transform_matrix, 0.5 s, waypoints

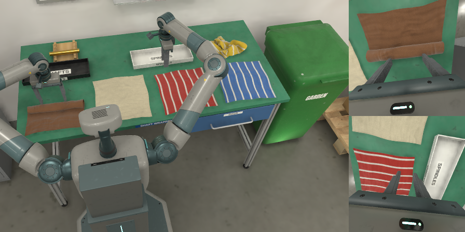R 588 -356 990, 0 0 -100, 100 1 0, 43. L 501 242 913, 0 0 -100, 1 100 0, 104. Base. Camera -653 -50 2195, 58 -18 -80, -23 -97 5
right matrix: -0.006 1.000 0.002 0.588 1.000 0.006 -0.001 -0.356 -0.001 0.002 -1.000 0.990; gripper: 0.043
left matrix: -1.000 0.014 0.002 0.501 0.014 1.000 0.001 0.242 -0.002 0.001 -1.000 0.913; gripper: 0.104
base: 0.000 0.000 0.000

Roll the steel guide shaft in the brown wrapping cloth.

right matrix: -0.006 1.000 0.002 0.588 1.000 0.006 -0.001 -0.357 -0.002 0.002 -1.000 0.990
left matrix: -1.000 0.014 0.001 0.509 0.014 1.000 0.001 0.242 -0.001 0.001 -1.000 0.900
